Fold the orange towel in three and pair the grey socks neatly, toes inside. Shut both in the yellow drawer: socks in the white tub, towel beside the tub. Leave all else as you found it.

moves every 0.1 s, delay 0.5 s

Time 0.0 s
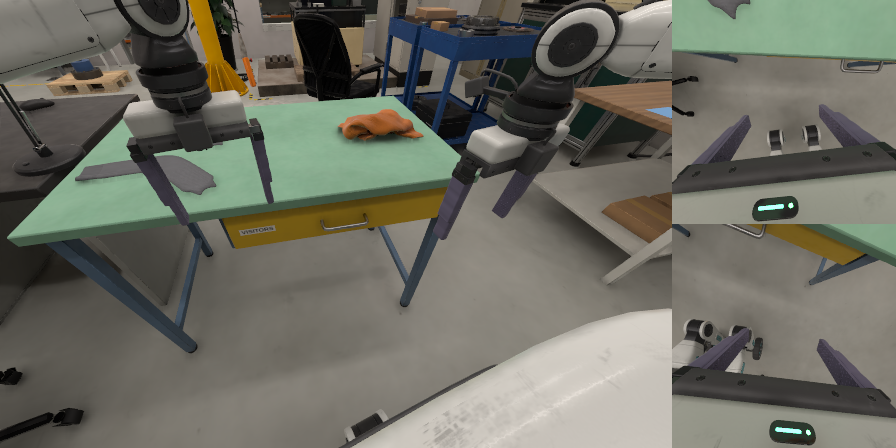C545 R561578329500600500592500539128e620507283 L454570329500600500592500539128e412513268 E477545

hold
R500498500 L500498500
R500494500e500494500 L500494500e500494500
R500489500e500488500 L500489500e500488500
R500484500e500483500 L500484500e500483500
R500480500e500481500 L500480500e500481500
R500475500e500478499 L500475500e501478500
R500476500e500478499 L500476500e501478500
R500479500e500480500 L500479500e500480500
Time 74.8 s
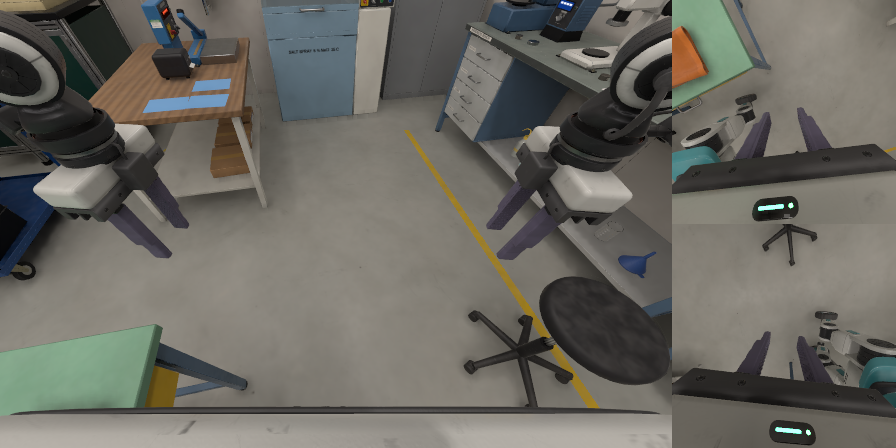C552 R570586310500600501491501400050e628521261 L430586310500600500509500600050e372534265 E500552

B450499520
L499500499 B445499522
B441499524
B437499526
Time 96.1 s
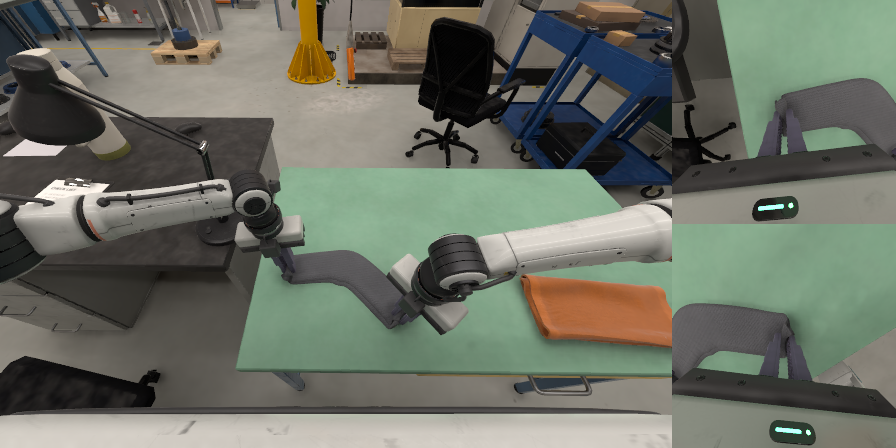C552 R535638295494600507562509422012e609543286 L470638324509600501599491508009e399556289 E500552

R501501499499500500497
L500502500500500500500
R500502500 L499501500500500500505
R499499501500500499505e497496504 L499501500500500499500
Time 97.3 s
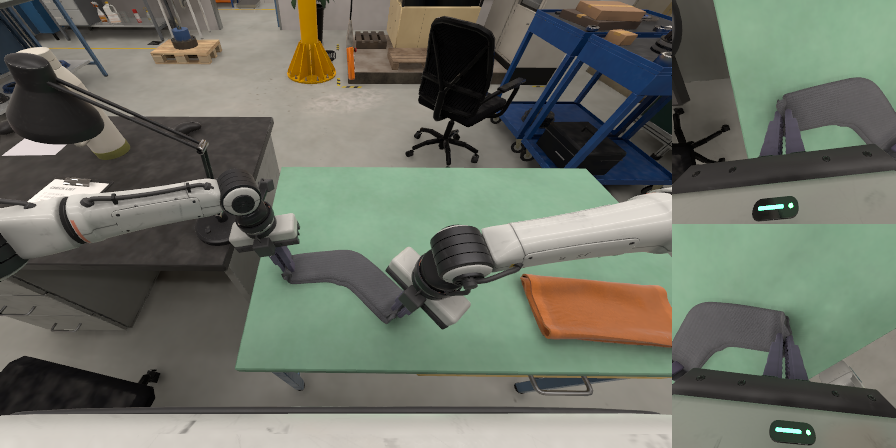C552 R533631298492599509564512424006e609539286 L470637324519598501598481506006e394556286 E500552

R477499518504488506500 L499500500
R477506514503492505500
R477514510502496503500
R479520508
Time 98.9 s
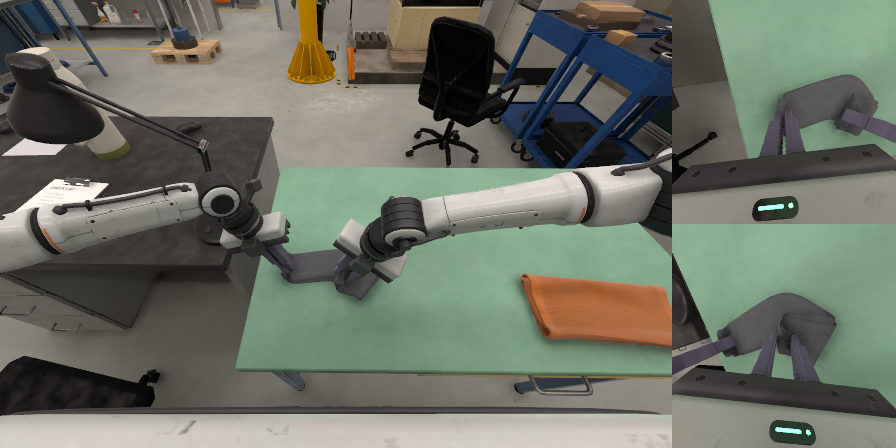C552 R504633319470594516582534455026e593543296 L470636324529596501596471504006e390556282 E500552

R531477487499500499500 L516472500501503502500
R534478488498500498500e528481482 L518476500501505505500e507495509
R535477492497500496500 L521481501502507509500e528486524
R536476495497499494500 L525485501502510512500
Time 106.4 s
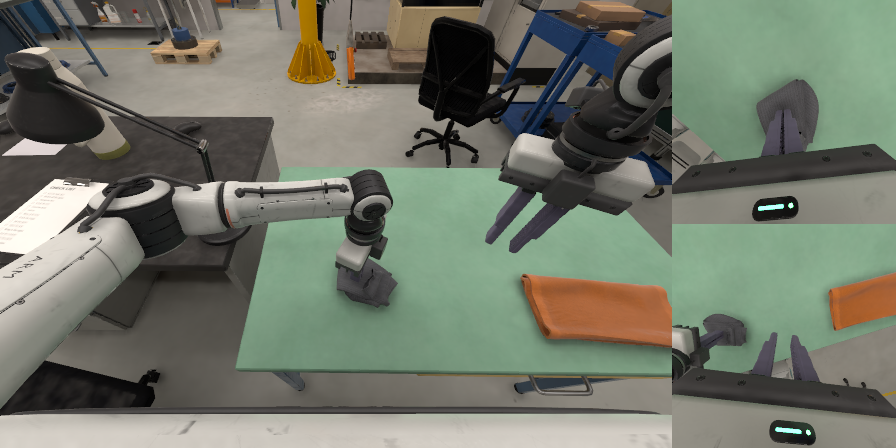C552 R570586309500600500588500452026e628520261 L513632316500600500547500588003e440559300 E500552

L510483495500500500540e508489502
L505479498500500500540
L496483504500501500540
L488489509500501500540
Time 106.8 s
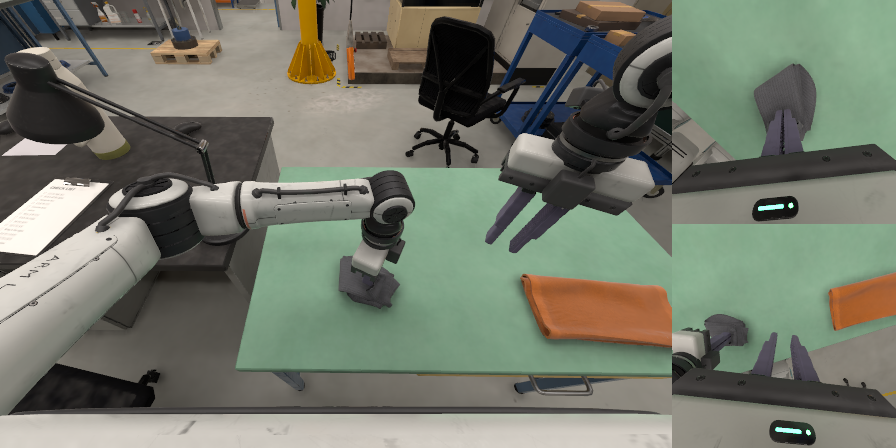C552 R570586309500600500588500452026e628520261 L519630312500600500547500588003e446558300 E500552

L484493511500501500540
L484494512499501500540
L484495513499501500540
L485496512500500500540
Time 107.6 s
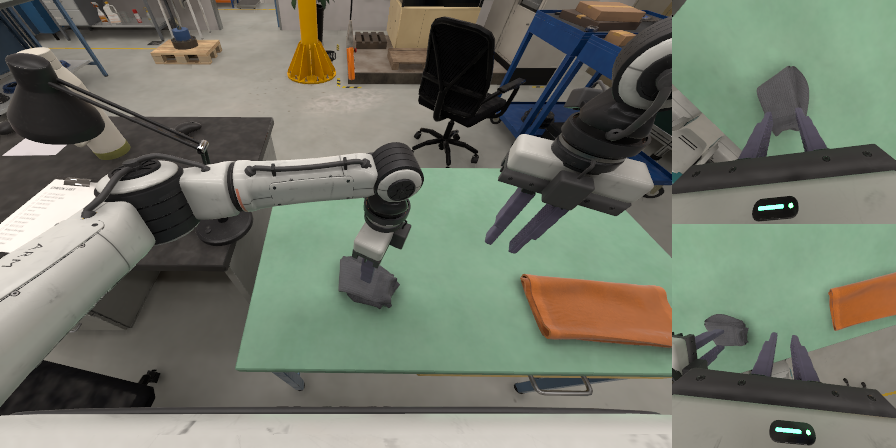C552 R570586309500600500588500452026e628520261 L518619315500600500548500588043e444553302 E500552

L499500500500500500500
hold
hold
hold
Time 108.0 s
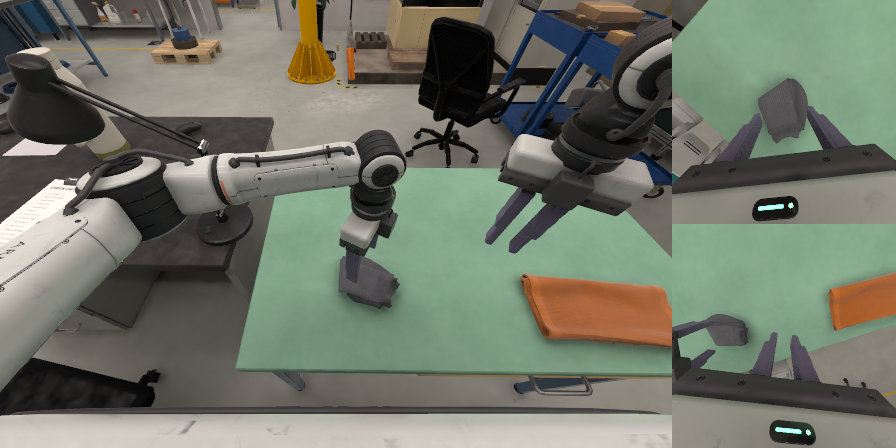C552 R570586309500600500588500452026e628520261 L514618318500600500549500587093e441552302 E500552

L504513498
L507526496
L508530495
L506527495e505510497
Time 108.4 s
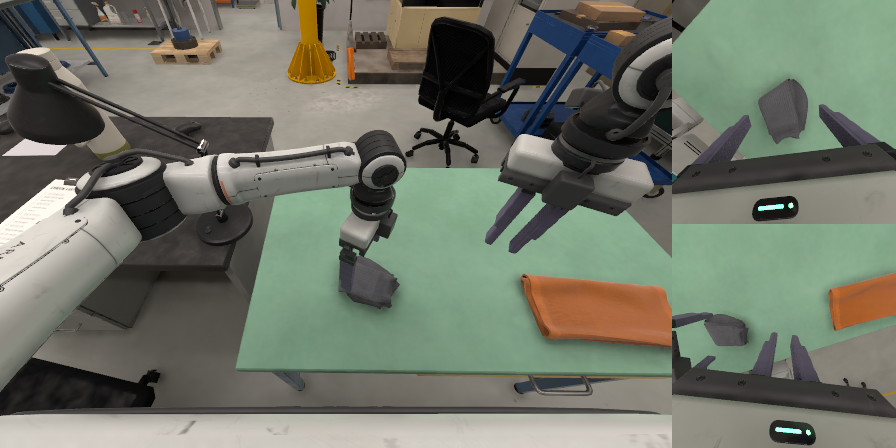C552 R570586309500600500588500452026e628520261 L513618318499600500549500587128e441552302 E500552

L503522498501500499500
L502517499
L500516500
L500515500
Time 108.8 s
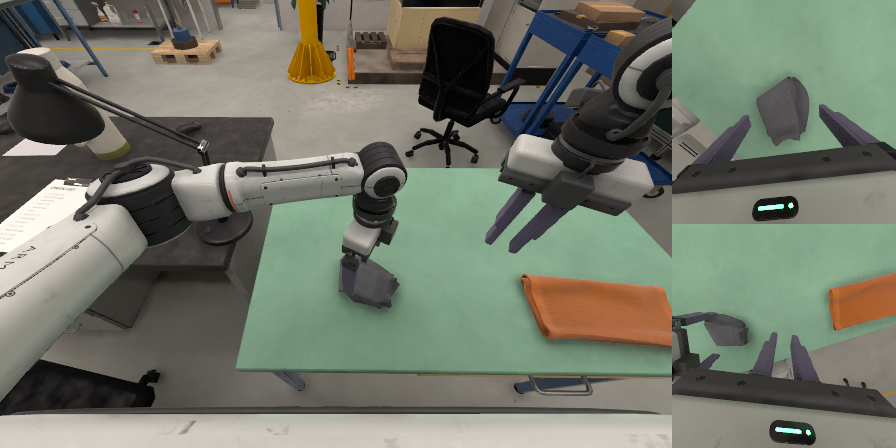C552 R570586309500600500588500452026e628520261 L515623317499600500548501587128e442555301 E500552

L500509500
L501502500
hold
L500500500500500500460
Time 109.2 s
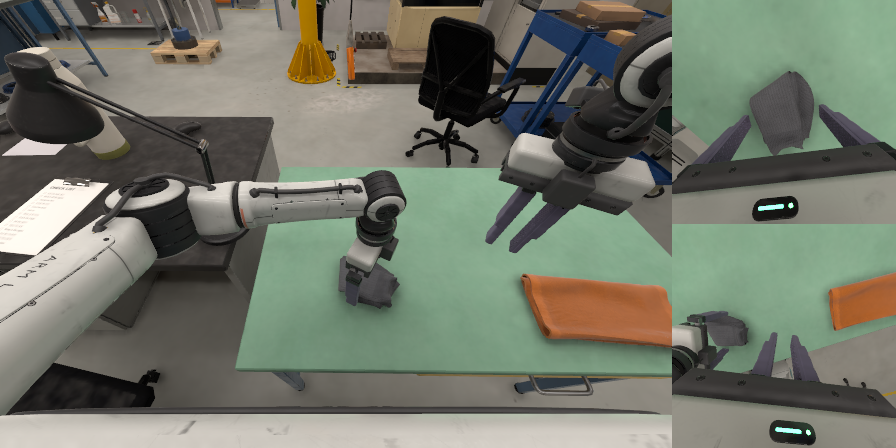C552 R570586309500600500588500452026e628520261 L517633316500600500549500587128e444559300 E500552

L499500500500500500460
L499500500500500500460
hold
L500500500500500500460
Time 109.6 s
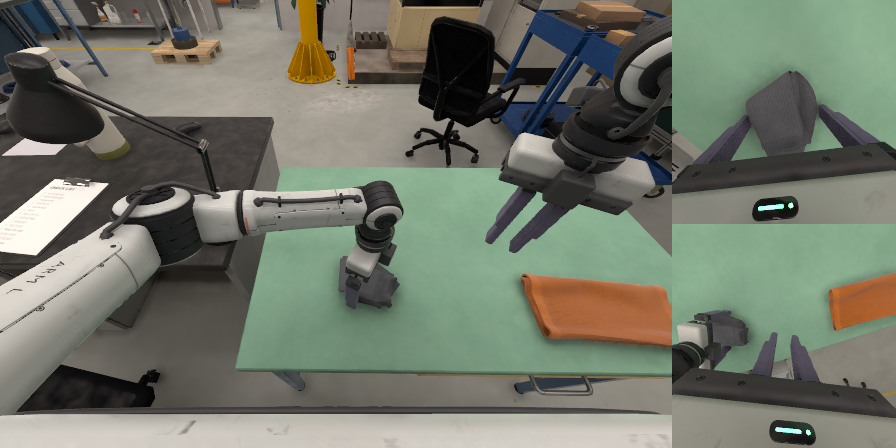C552 R570586309500600500588500452026e628520261 L517637316500600500549500587128e444561299 E500552

L500500500500500500490
L500500500500500500490
L500500500500500500490
L500500500500500500490
L500500500500500500490
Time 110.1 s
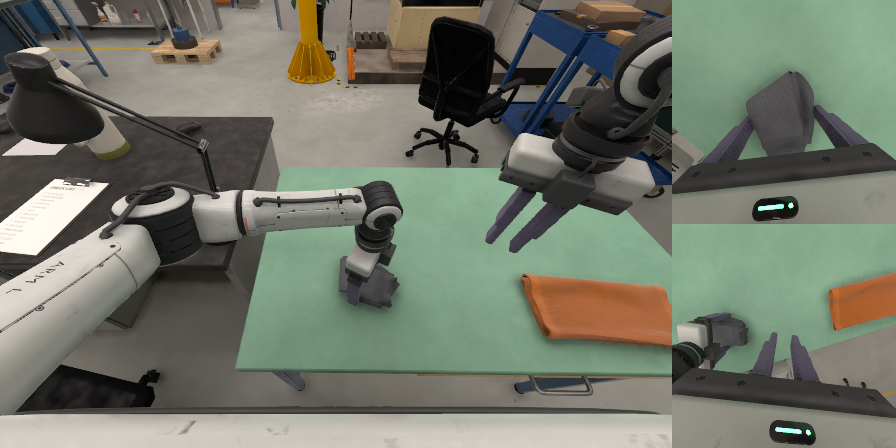C552 R570586309500600500588500452026e628520261 L517637316500600500549500587100e444561299 E500552

L500500500500500500490
L500500500500500500490
L500500500500500500490
L500500500500500500490
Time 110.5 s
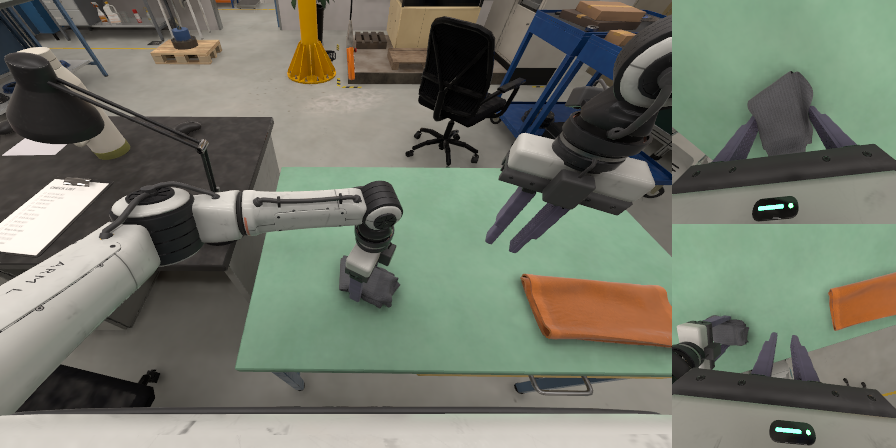C552 R570586309500600500588500452026e628520261 L517637316500600500549500587090e444561299 E500552

L500500500500500500490
L500500500500500500490
L500500500500500500490
L500500500500500500490
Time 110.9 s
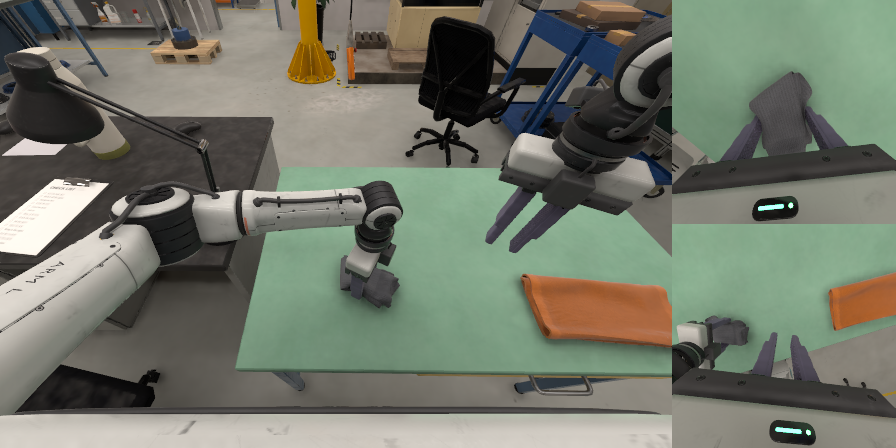C552 R570586309500600500588500452026e628520261 L517637316500600500549500587066e444561299 E500552

L500500500500500500490
L500500500500500500490
L500500500500500500490
L500500500500500500490
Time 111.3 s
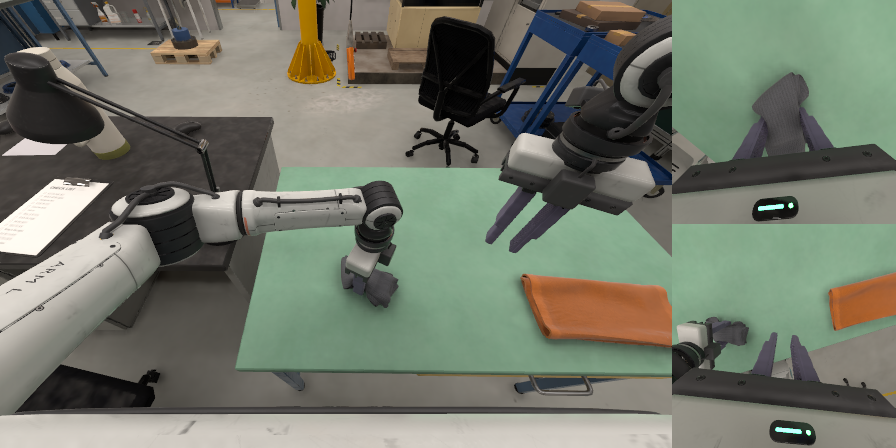C552 R570586309500600500588500452026e628520261 L517637316500600500549500587054e444561299 E500552

L500500500500500500490
L500500500500500500490
L500500500500500500490
L500500500500500500491
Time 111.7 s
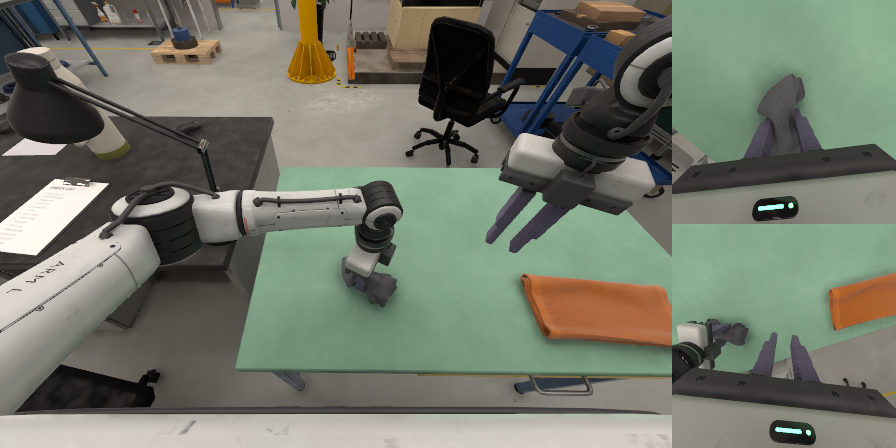C552 R570586309500600500588500452026e628520261 L517637316500600500549500587034e444561299 E500552

L500500500500500500491
L500500500500500500492
L500501500499500500492
L500501500499500500493
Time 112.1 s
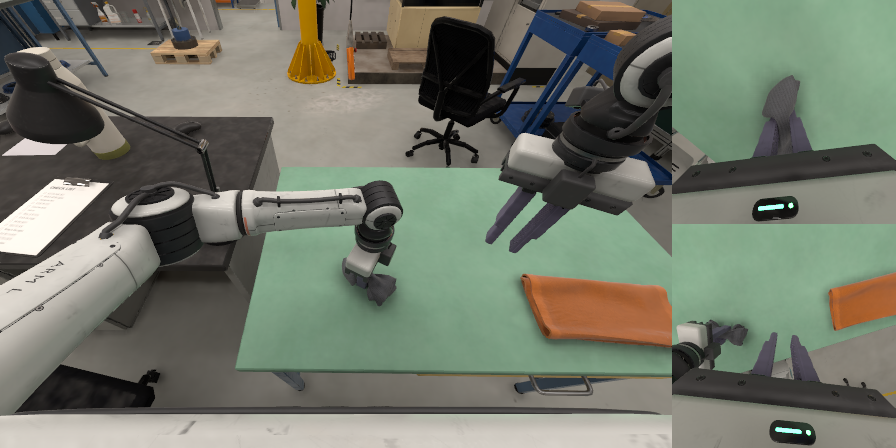C552 R570586309500600500588500452026e628520261 L517637316500600500549500587018e444561299 E500552

hold
L500500500
hold
hold
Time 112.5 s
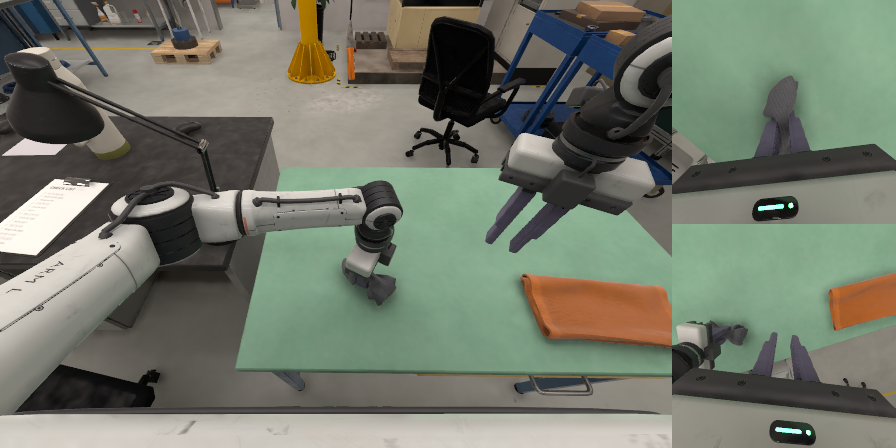C552 R570586309500600500588500452026e628520261 L517637316500600500548499587015e444561299 E500552

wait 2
L500480500500500501505
L499460500
L496455499500501501505e494477507
L491460499e491478506
L483466499
L474472498
L465479497
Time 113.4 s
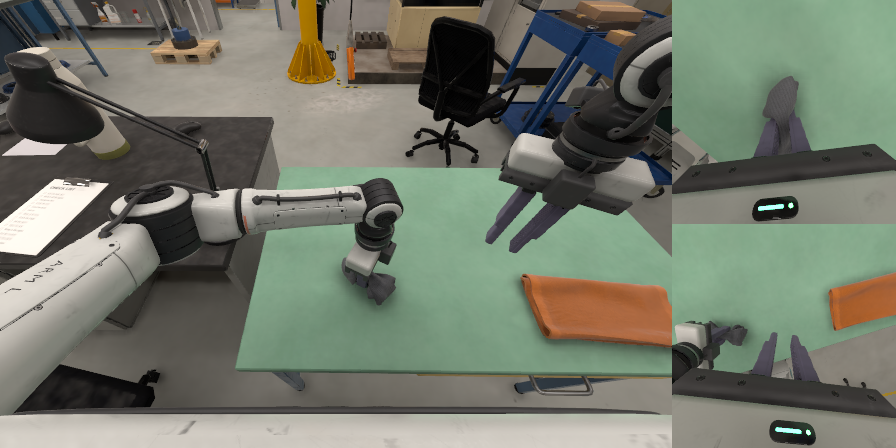C552 R570586309500600500588500452026e628520261 L517634316500600500548500588016e444559299 E500552

L460483497
L457485496
L456485497e459491492
L456485497e460489490
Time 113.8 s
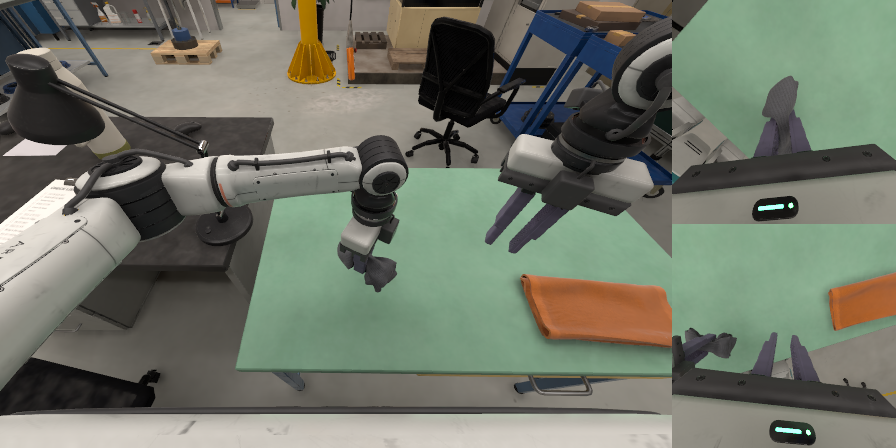C552 R570586309500600500588500452026e628520261 L513616316500600501549500587016e439551302 E500552

L457485497
L456485496
L456485496
L456485497
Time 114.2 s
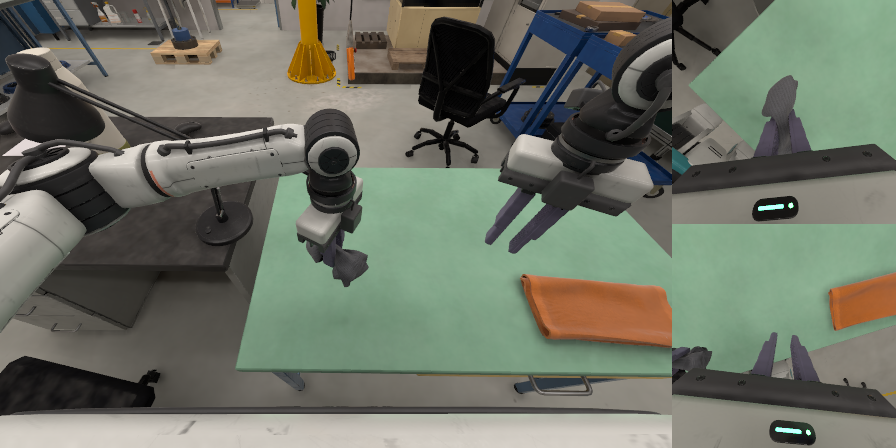C552 R570586309500600500588500452026e628521261 L496608315500600501549499587016e422548301 E500552

L457485497
L456485497
L456485497
L457485496
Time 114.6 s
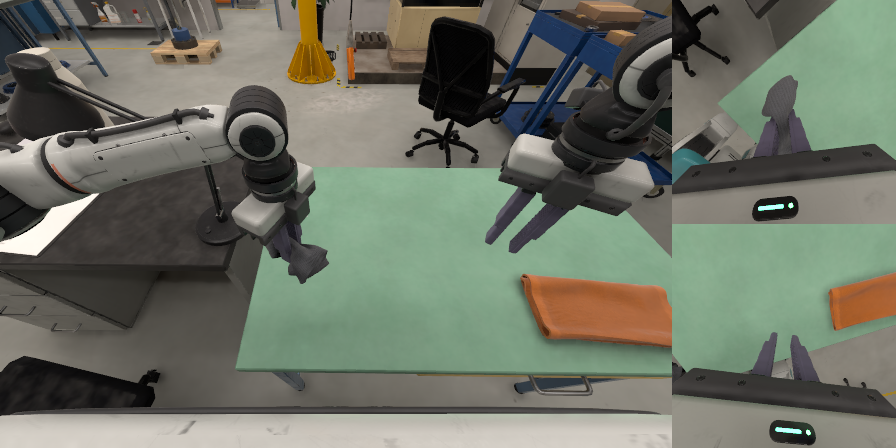C552 R570586309500600500588500452026e628520261 L476601313500600501549500587016e404544295 E500552

L457485496
L456485497
L459486497e478490470
L475491498
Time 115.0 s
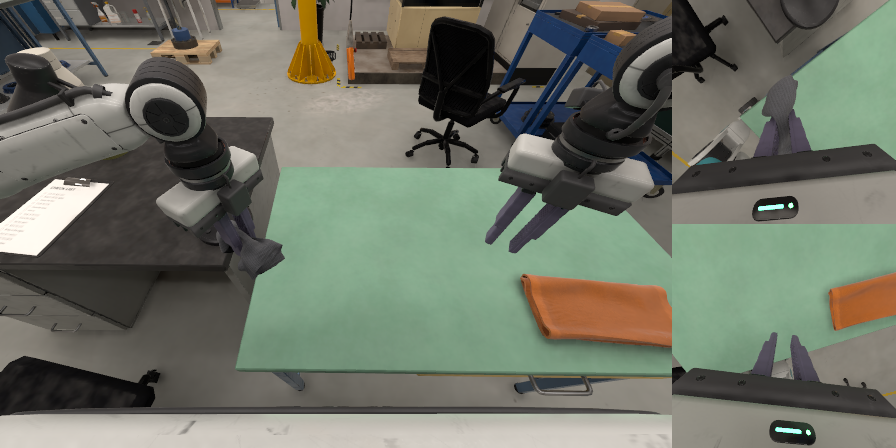C552 R570586309500600500588500452026e628520261 L456594312500600501549500587016e388541284 E500552

hold
hold
L501500501
R499500500
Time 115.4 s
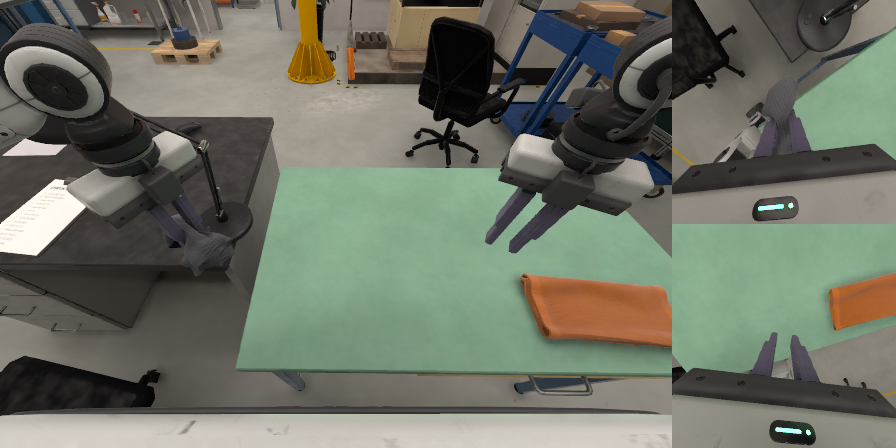C552 R570586309500600500588500452026e628520261 L437587310500600500549500587016e375538271 E500552

L500500500
hold
hold
R501500500
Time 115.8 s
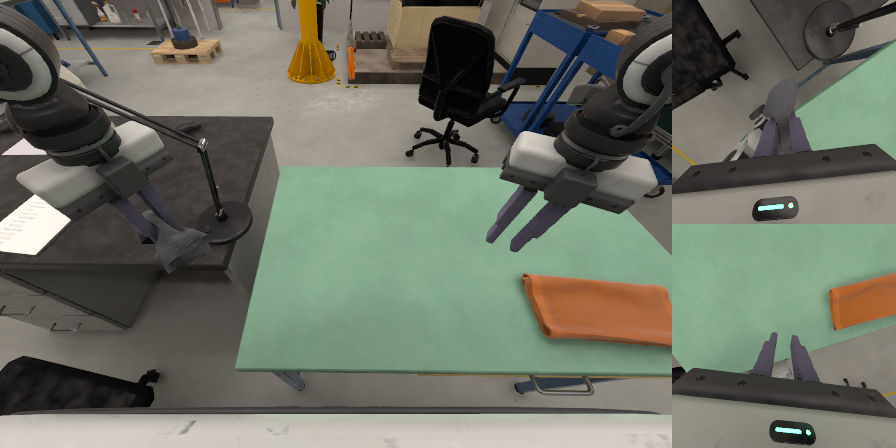C552 R570585309500600500588500452026e628520261 L430584310499600500549500587016e372535266 E500552

B500500503
B498500509
B496500518
B493500526
B491500534
R499500500 L499500499 B489500542
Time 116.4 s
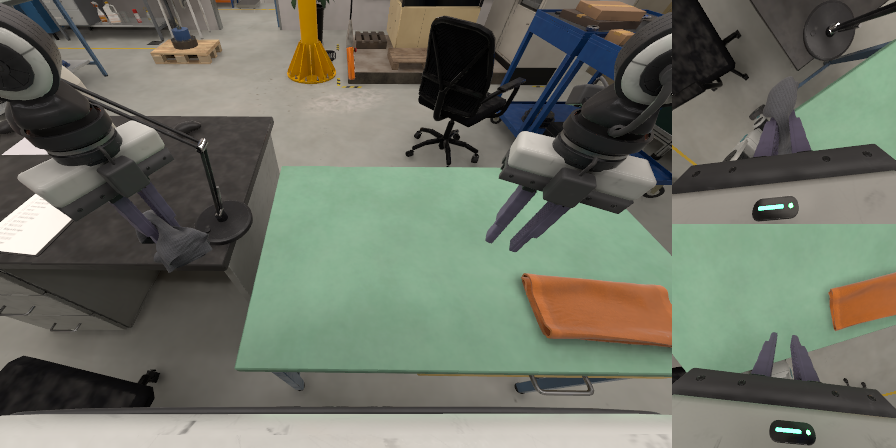C552 R570585309500600500588500452026e628520261 L431584310499600500549500587016e372535266 E500552

B488499549
L499500500500499500500 B486499556
L500500500 B485499562
R499499500 B484499567
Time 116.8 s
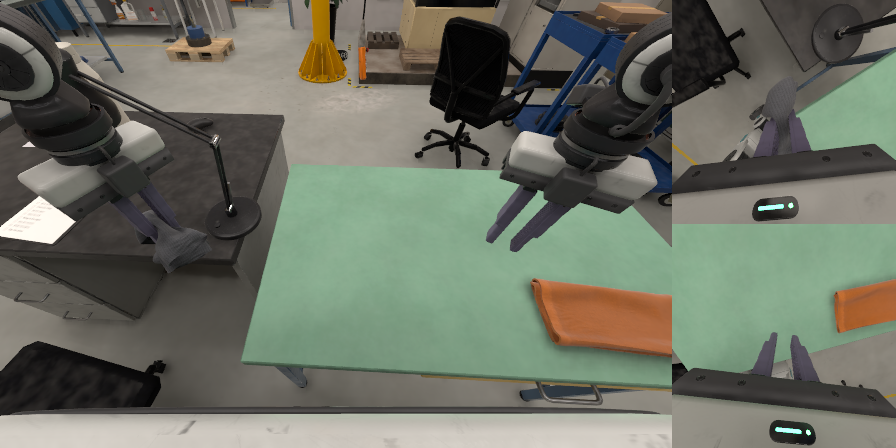C552 R570585309500600500588500452026e628520261 L430584310499600500549500587016e372535266 E500552

B483499571
B481499575
B480498578
B480498579
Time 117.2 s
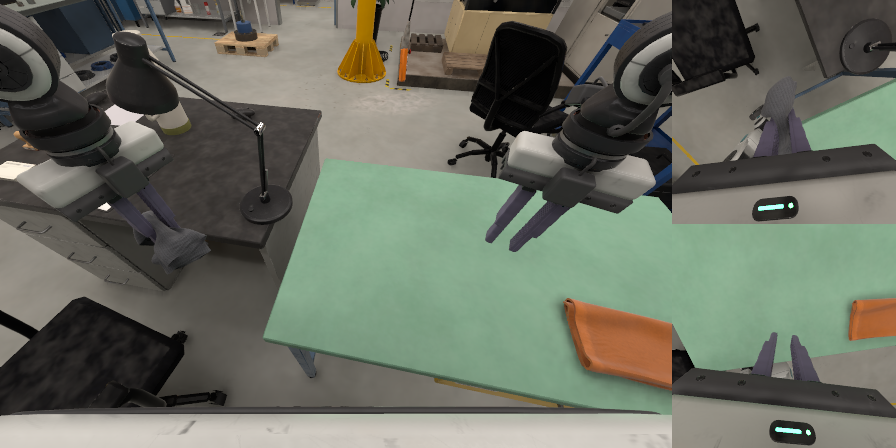C552 R570585309500600500588500452026e628520261 L430584310499600500549500587016e372535266 E500552

B481499580
L500500500 B481499580
B481498579
B481498576
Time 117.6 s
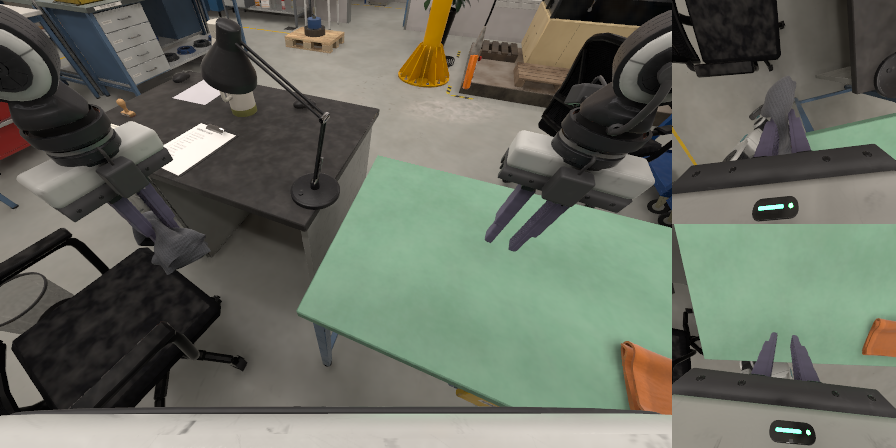C552 R569585309500600499588499452026e627520262 L430584310499600500549500587016e372535266 E500552

B482499573
B483499570
B484499565
B485499559
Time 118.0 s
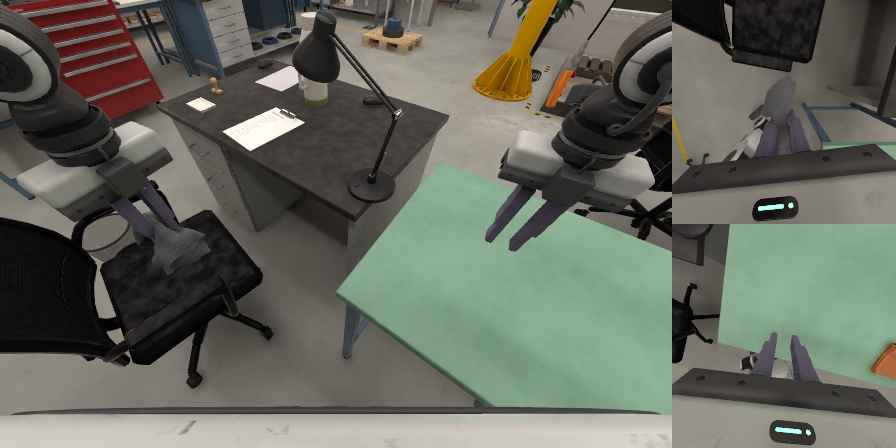C552 R570585309500600499588499452026e628520262 L430584310499600500549500587015e372535266 E500552

B487500553
B488500547
B490500539
R501500500 B492499531
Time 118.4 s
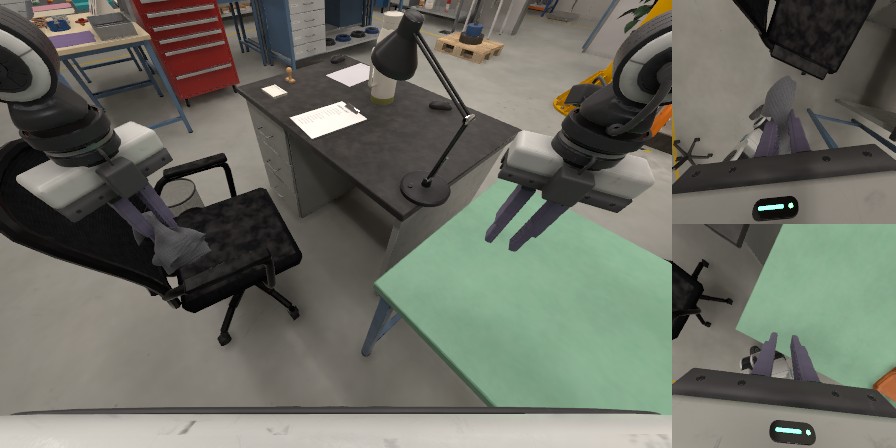C552 R570585309500600500588499452026e628520262 L430584310499600500549500587015e372535266 E500552

L501499501 B495500523
R501501500 B497500515
R501501500 L501500501
B496500500
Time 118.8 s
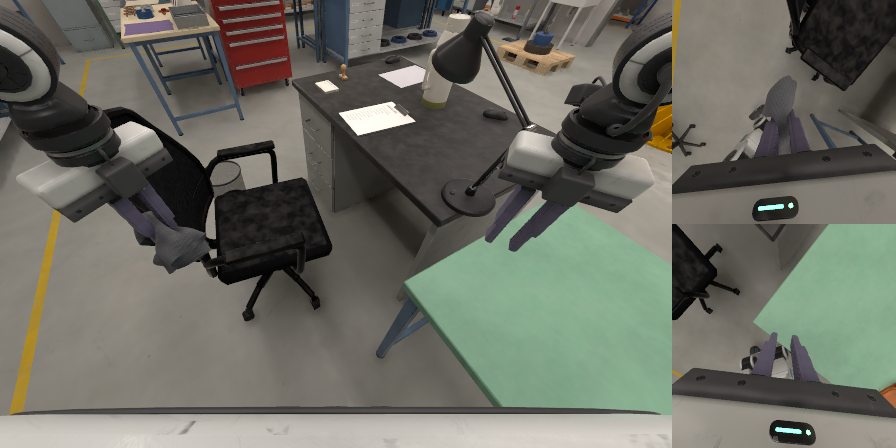C552 R570585309500600500588499452026e628520262 L430584310499600500549500587015e372535266 E500552

R501500500 B488500498
B479500497
B470500496
B462500495
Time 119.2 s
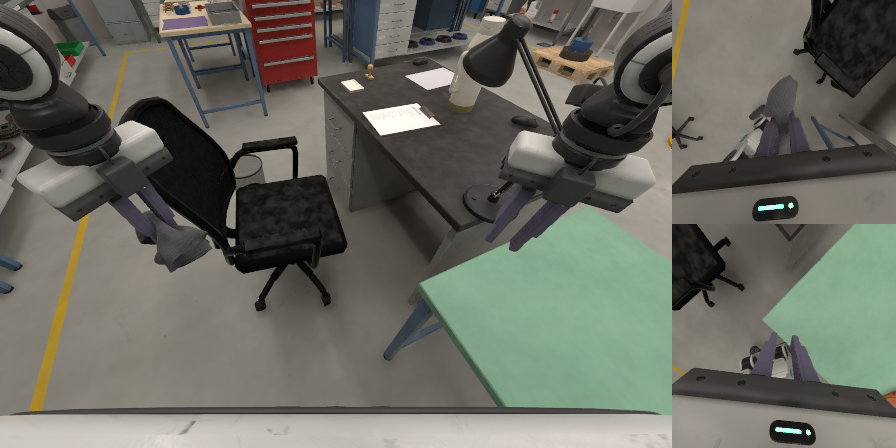C552 R570585309500600500588500452026e628520262 L430584310499600500549500587015e372535266 E500552

B455500494
B449500494
B444501493
B439501492
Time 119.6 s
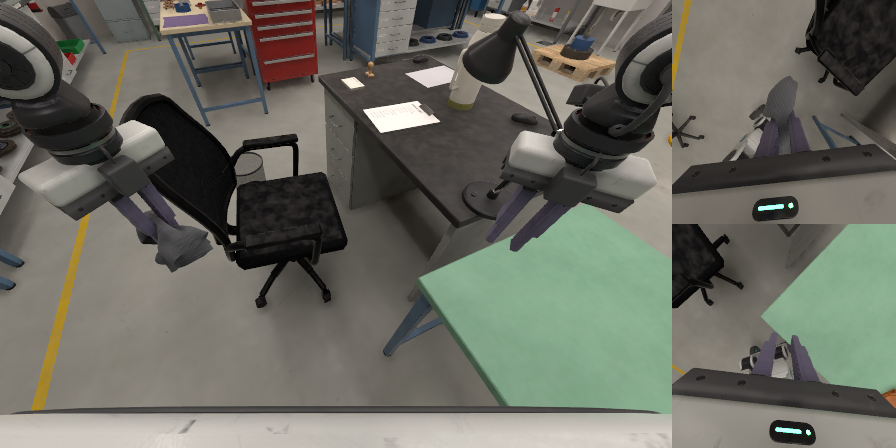C552 R570585309500600499588499452026e628520261 L431584310499600500549501587015e373535266 E500552

B436501491
B434500491
B433500491
B432501491
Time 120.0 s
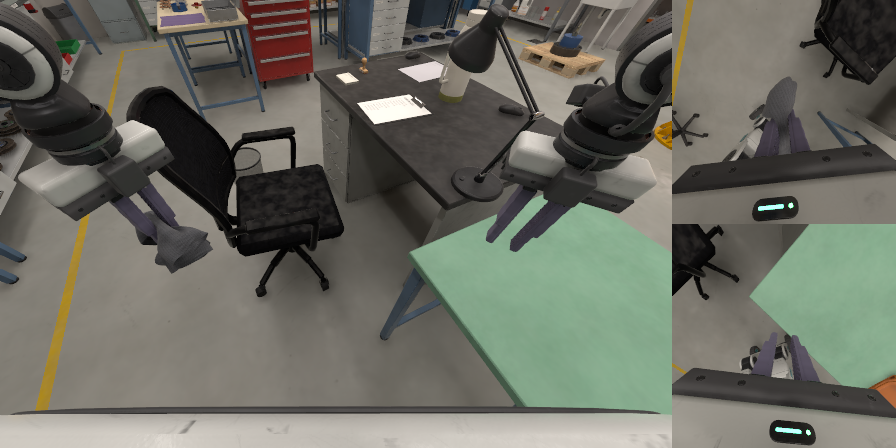C552 R570585309500600500588500452026e628520261 L431584310499600500549501587015e373535266 E500552

B433501491
B436500491
R500500500 B440500492
B445501492
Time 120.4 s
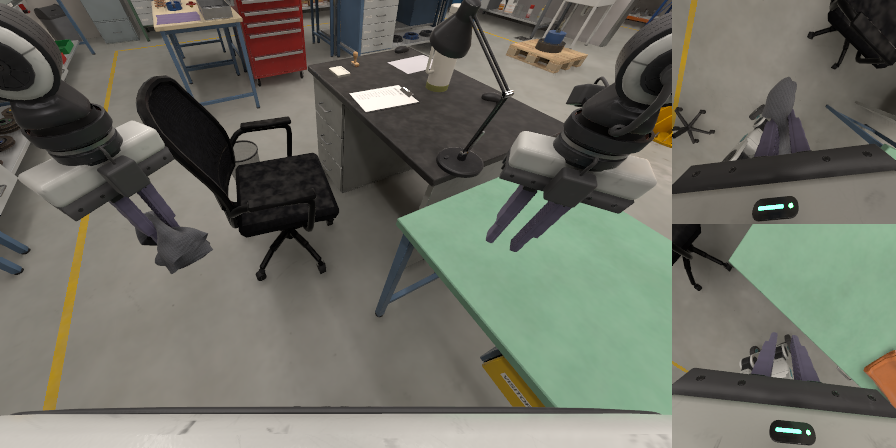C552 R570585309500600500588500452026e628520261 L431584310499600500549500587015e373535266 E500552

B450501493
B457500494
B464500495
B472500496
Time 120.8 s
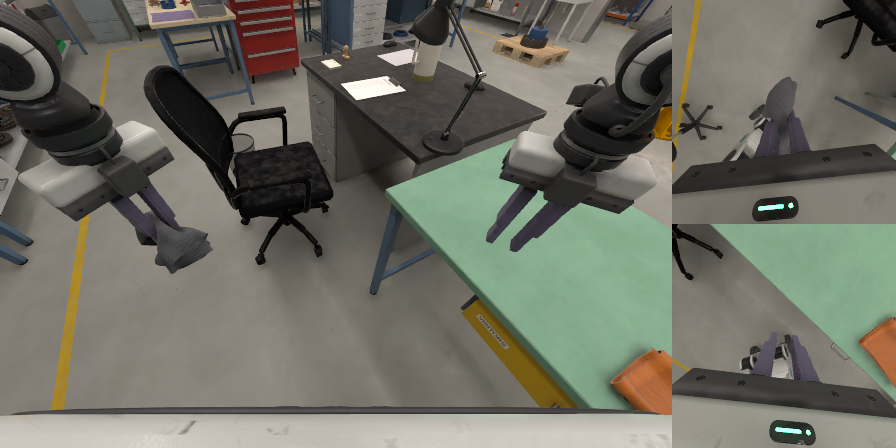C552 R570585309500600500588500452026e628520262 L431584310499600500549500587015e373535267 E500552

B480500497
B489500499
B496500498
B499500493
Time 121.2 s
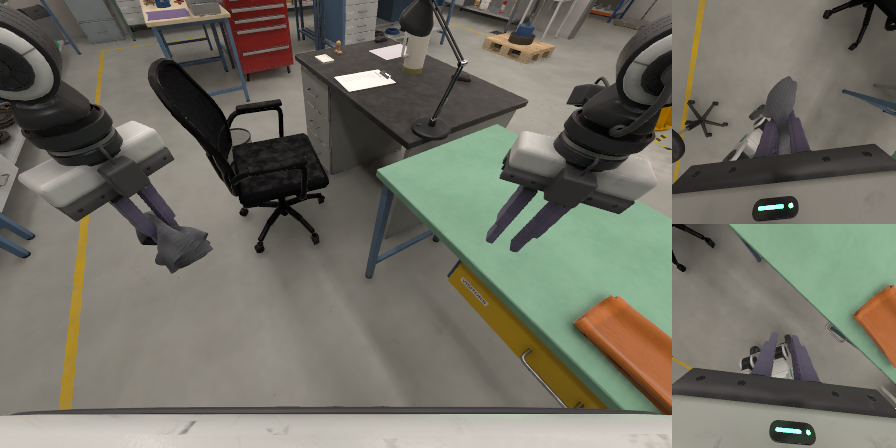C552 R570585309500600500588500452026e628520262 L431584310499600500549500587015e373535267 E500552

B499500484
B497500475
R501500499 L501500500 B495500466
B494500457
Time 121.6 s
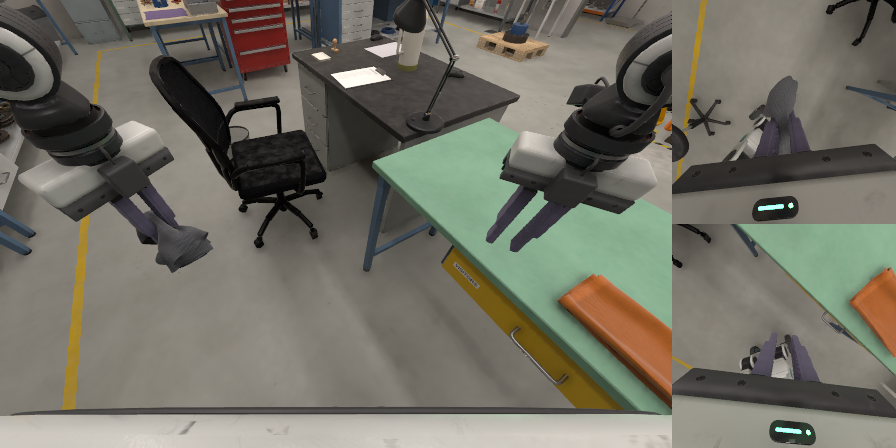C552 R570585309500600500588500452026e628520262 L431584310499600500549500587015e373535267 E500552

B494500449
L501500500500501500500 B494500442
R501500500 B493501436
B492501431
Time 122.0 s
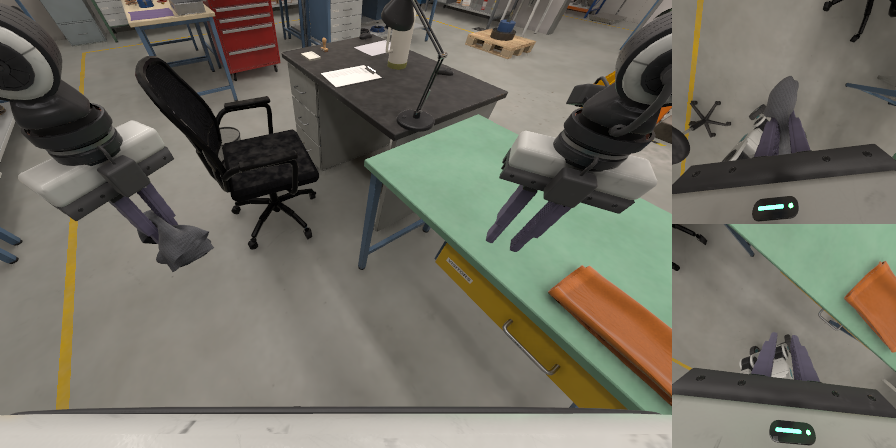C552 R570585309500600500588500452026e628520261 L431584310499600500549500587015e373535266 E500552

R500500499 B491501427
L500499500500500500505 B491500424
B491500422
L501500500501501500500 B491501422
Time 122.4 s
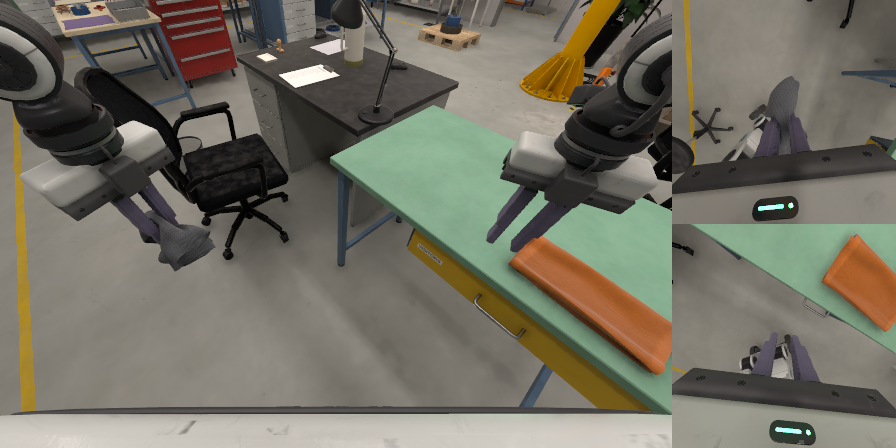C552 R570585309500600500588500452026e628520261 L431584310499600500549500587015e373535267 E500552

L500500500 B491501422
B491501423
B492501425
B492500429
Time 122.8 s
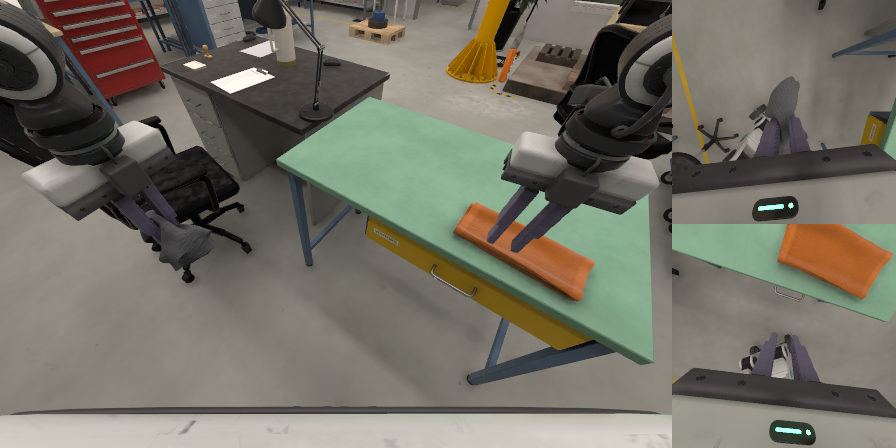C552 R570585309500600500588500452026e628520261 L431584310499600500549501587015e373535267 E500552

B492500434
B493500439
B494501445
B495501453
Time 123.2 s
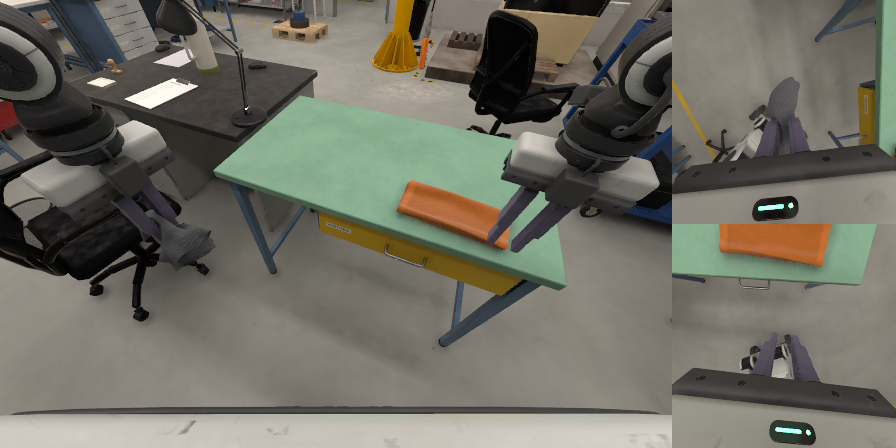C552 R570585309500600500588500452026e628520261 L431584310499600500549500587014e373535267 E500552

B496500462
L499500499 B496500470
R500500501 B497500478
B499500488
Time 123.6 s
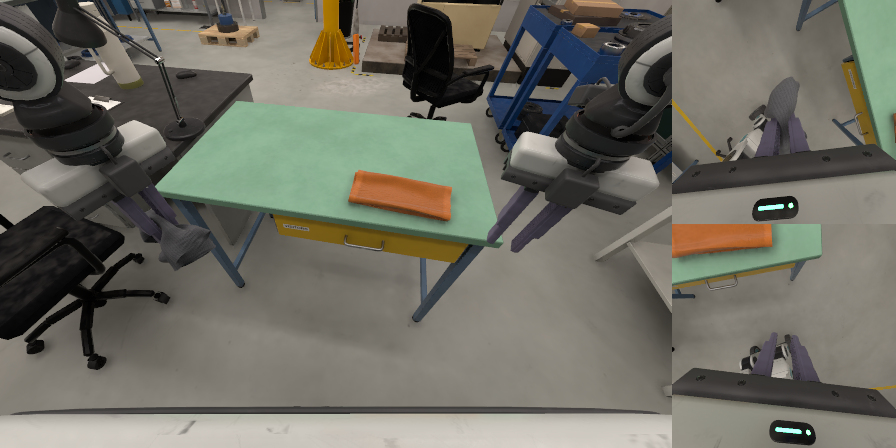C552 R570585309500600500588500452026e628520261 L431584310499600500549500587014e373535267 E500552

R498500501 L499500500
R499500501
hold
hold
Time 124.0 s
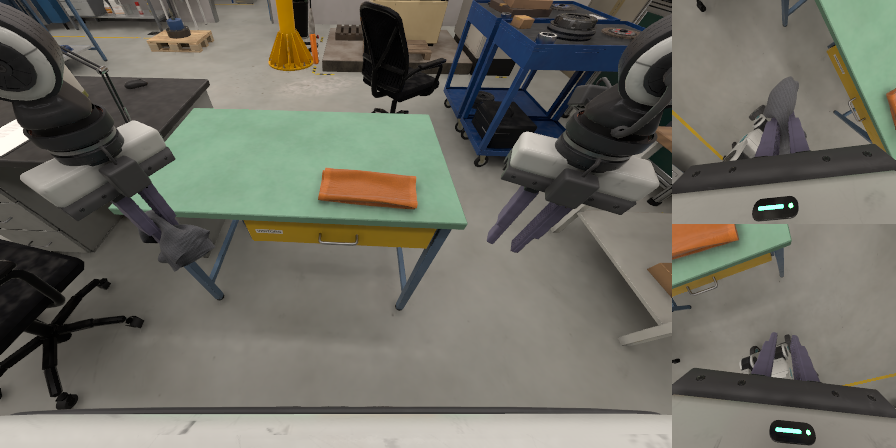C552 R570585309500600500588500452026e628520261 L431584310499600500549500587014e372535266 E500552

hold
L500500500499500500500
hold
hold
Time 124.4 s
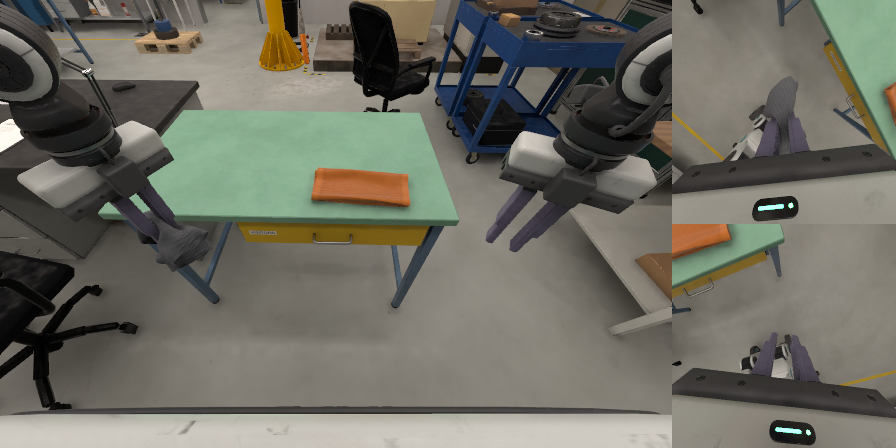C552 R570585309500600500588500452026e628520261 L431584310499600501549500587014e372535266 E500552

hold
hold
hold
hold
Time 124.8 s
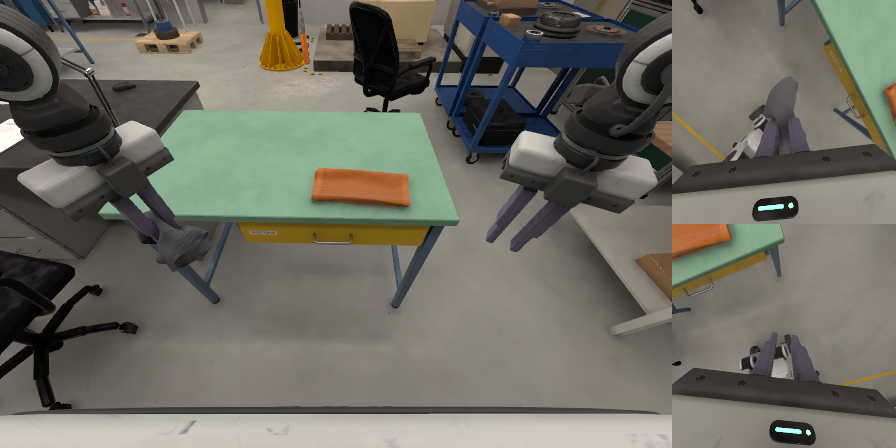C552 R570585309500600500588500452026e628520261 L430584310499600500549500587014e372535266 E500552

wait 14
R486512507504505502508
R471525514508511505500
R466530516510513506500
R467529516510513506500
R467529515510512506500
R467528516510512506500
